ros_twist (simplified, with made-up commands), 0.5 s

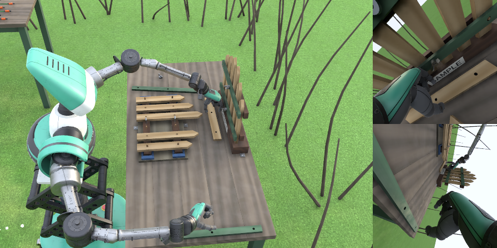R 610 -412 109, 81 0 -59, 0 100 0, 33, tips 15 14 124, 15 79 125, 7 44 75, -10 41 66, -22 39 60. L 724 269 59, 0 0 -100, -100 0 0, 35, tips 15 -12 124, 15 -81 125, 6 -43 74, -10 -40 66, -21 -39 60. Base. Camera 400 -1171 1405, 9 70 -70, 99 -10 2

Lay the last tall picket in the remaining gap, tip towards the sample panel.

right_twist: {linear: {x: -0.001, y: -0.001, z: 0.003}, angular: {x: 0.00, y: 0.00, z: 0.00}}
right_gripper: {position: 0.033}
right_thumb: {thumb_x: 0.000, thumb_y: 0.000, thumb_z: 0.000}
right_index: {index_x: 0.000, index_y: 0.000, index_z: 0.000}
right_middle: {middle_x: 0.000, middle_y: 0.000, middle_z: 0.000}
right_ring: {ring_x: 0.000, ring_y: 0.000, ring_z: 0.000}
right_little: {little_x: 0.000, little_y: 0.000, little_z: 0.000}
left_twist: {linear: {x: -0.001, y: -0.001, z: 0.004}, angular: {x: 0.00, y: 0.00, z: 0.00}}
left_gripper: {position: 0.036}
left_thumb: {thumb_x: 0.000, thumb_y: 0.000, thumb_z: 0.000}
left_index: {index_x: 0.000, index_y: 0.000, index_z: 0.000}
left_middle: {middle_x: 0.000, middle_y: 0.000, middle_z: 0.000}
left_ring: {ring_x: 0.000, ring_y: 0.000, ring_z: 0.000}
left_little: {little_x: 0.000, little_y: 0.000, little_z: 0.000}
cmd_vel: {linear: {x: 0.000, y: 0.000}, angular: {z: 0.000}}
